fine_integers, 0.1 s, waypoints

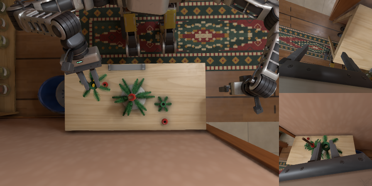R 429 -233 1128, 73 12 -67, 16 -99 0, 26. L 476 318 923, 0 0 -100, 0 -100 0, 110. Camera 478 -62 1836, -1 -2 -100, 7 100 -3
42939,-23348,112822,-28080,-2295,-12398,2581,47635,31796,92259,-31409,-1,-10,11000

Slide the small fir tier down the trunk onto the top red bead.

44839,-19006,114814,-28384,-1212,-12678,100,47643,31749,92313,-31423,5,-5,11000
